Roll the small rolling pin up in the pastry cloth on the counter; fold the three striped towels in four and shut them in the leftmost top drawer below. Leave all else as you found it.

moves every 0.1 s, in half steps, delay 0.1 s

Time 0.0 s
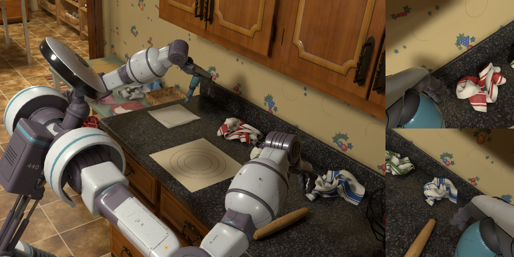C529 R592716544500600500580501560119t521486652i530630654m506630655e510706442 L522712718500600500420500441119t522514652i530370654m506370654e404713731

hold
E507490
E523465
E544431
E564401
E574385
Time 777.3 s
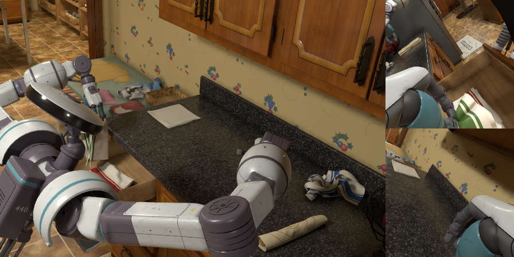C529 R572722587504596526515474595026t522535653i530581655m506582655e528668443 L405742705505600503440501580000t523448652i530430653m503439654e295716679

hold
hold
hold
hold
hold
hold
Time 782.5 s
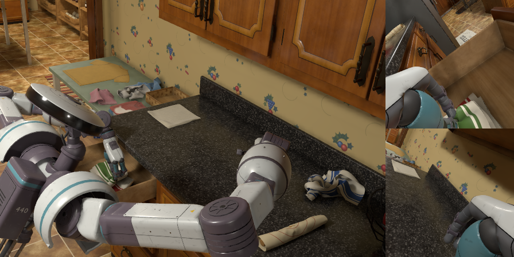C529 R572722587504596526515474595026t522535653i530581655m506582655e528668443 L432792671507600504439501580000t523448652i530430653m503439654e307715687

L507512490
L510514490
L511514488
L511514486
L511512486
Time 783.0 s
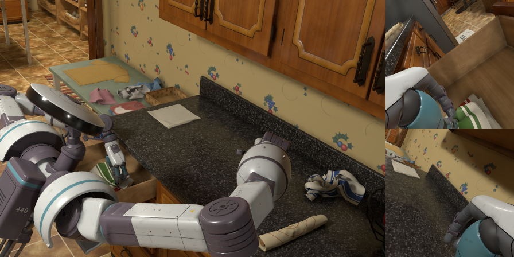C529 R572722587504596526515474595026t522535653i530581655m506582655e528668443 L434795669506600504439501580000t523448652i530430653m503439654e309715689

L511512486
L511512486
L509510484
L508508486
L508508489
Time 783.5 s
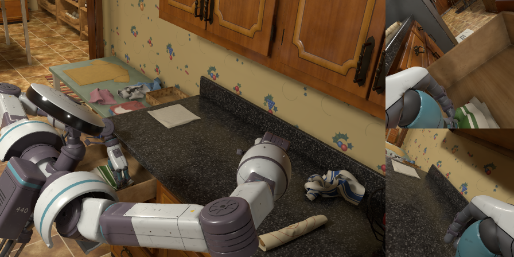C529 R572722587504596526515474595026t522535653i530581655m506582655e528668443 L437798665506600504439501580000t523448652i530430653m503439654e313714691

hold
hold
hold
hold
L501496498
L501494498t503472487
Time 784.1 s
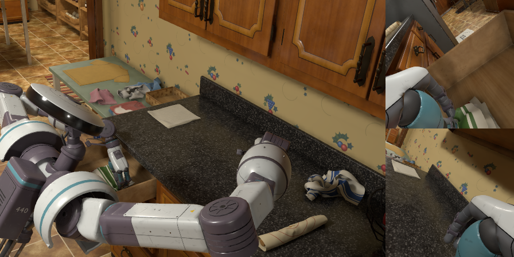C529 R572722587504596526515474595026t522535653i530581655m506582655e528668443 L438799664506600504439501580000t523448652i530430653m503439654e314714692

L500494500t501481492i499510496m503505496
L500496500t499500498i500499499m503492499
Lt499514501i500492501m502486500
Lt498517501i500492501m501485500
Lt499515502i500493502m500487501
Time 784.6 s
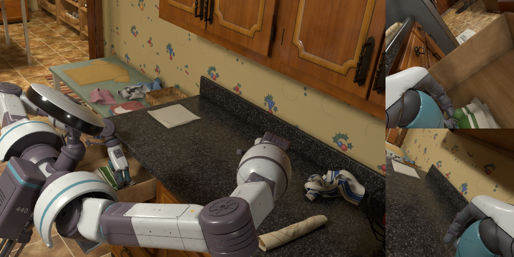C529 R572722587504596526515474595026t522535653i530581655m506582655e528668443 L438797663506600504439501580007t522454652i530425653m506429654e314713691

L500498500t500506501m500494501
Lt500501500
Li500501500
hold
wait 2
L500484500
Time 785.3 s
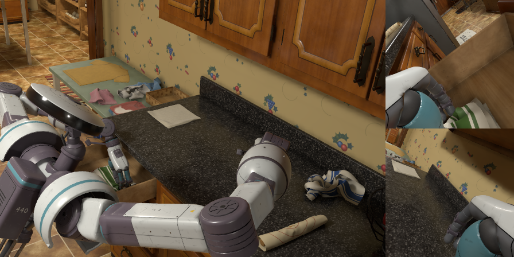C529 R572722587504596526515474595026t522535653i530581655m506582655e528668443 L438797663506600504439501580023t521463653i530421655m506420655e314713691

L500468500
L500454500
L500450500
L500444500
L499440502
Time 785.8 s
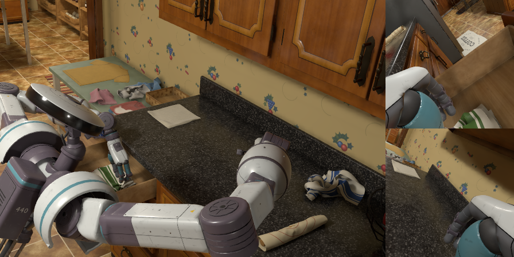C529 R572722587504596526515474595026t522535653i530581655m506582655e528668443 L438787663507600504439501580023t521463653i530421655m506420655e312713690

L498436503
L496434502
L493434502
L490436503
L488436503
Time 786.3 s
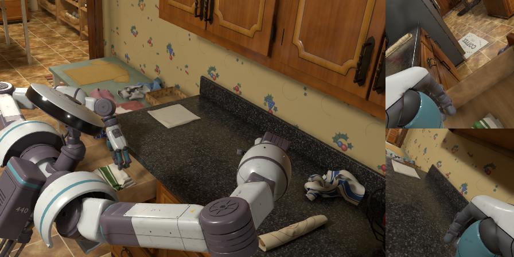C529 R572722587503596526515474595026t522535653i530581655m506582655e528669443 L436771664507600504439501580023t521463653i530421655m506420655e309712689

L489438502
L488444503
L488448503
L488454503
L490462503
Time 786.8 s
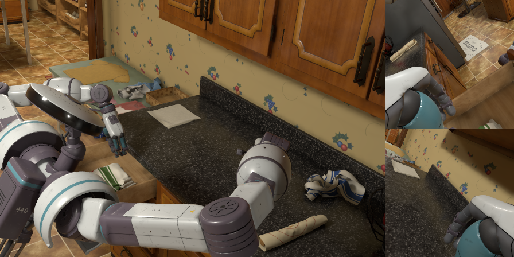C529 R572722587503596526515474595026t522535653i530581655m506582655e528669443 L433756665507600504440501580023t521463653i530421655m506420655e306712687

L495478504
L499492502
hold
hold
L504514498i500499500
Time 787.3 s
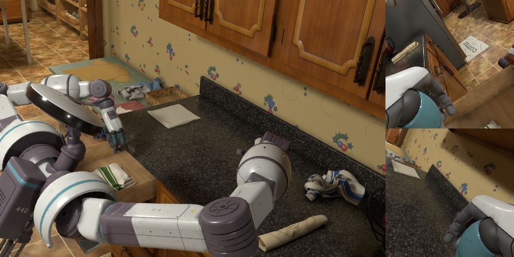C529 R572722587504596526515474595026t522535653i530581655m506582655e528668443 L432752665507600504440501580023t521463653i530421655m506420655e306712686

L506528495t500501501i500498500m500499500
L509540494
L509544494t500502500i500498500m500498500
L510548493
L510550493t500501500i501500500
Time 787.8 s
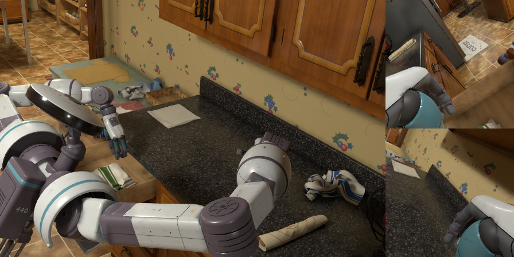C529 R572722587504596526515474595026t522535653i530581655m506582655e528668443 L434759664506600504439501580025t521465654i530419655m506419655e307712687

L509554494t500502500i500499500m500499500
L509558494
L509560494t500502500i500498500m500498500
L508560496t500501500i500499500m500499500
L507560498t500502500i500498500m500498500
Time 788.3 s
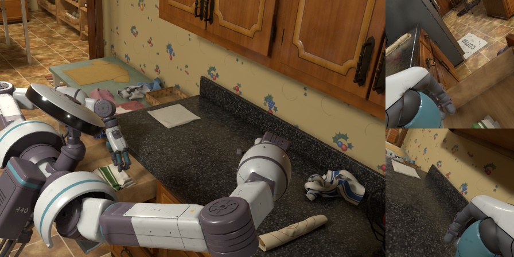C529 R572722587504596526515474595026t522535653i530581655m506582655e528668443 L437775662506600503439501580030t521467653i530417655m506417655e309712689

L506560499t500501500i500499500
L506556499t500502500i500498500m500498500e514506505
L503554500e512506504
L503550500e512506504
L503544500e512502504
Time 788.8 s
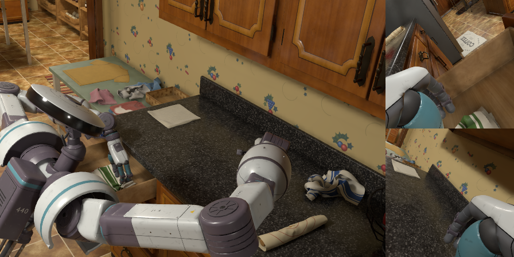C529 R572722587504596526515474595026t522535653i530581655m506582655e528669443 L438790662506600503439501580034t521469653i530415655m506415655e313713691

L502542501e512504504
L500534500e509504504
L500522500
hold
hold
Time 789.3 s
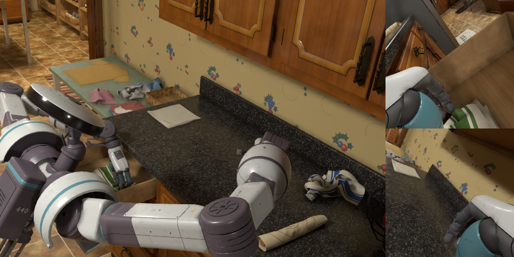C529 R572722587504596526515474595026t522535653i530581655m506582655e528669443 L438798662506600504439501580034t521469653i530415655m506415655e315713692

hold
Lt501497500i500502500m500503500
Lt501494500i500505500m500506500
Li500505500
Lt500495500i500506500m500506500
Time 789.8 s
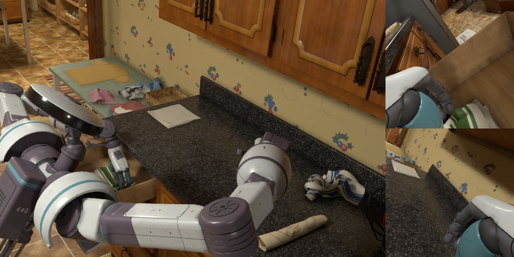C529 R572722587504596526515474595026t522535653i530581655m506582655e528669443 L438798662506600504439501580027t521466653i530418655m506419655e315713692

Lt500496500i500506500m500506500
Lt500496500i500506500m500506500
Lt500496500i500506500m500506500
Lt500495500i500506500m500506500
Lt500495500i500506500m500506500
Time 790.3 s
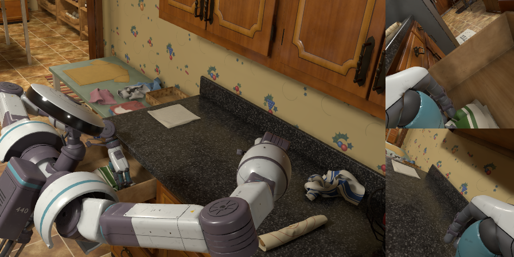C529 R572722587504596526515474595026t522535653i530581655m506582655e528669443 L438798662506600504439501580012t522460653i530427655m506428655e315713692

Lt500495500i500506500m500506500
Lt500495500i500507500m500506500
Lt500495499i500507499m500507499
Lt500494500i500507499
Lt500495500
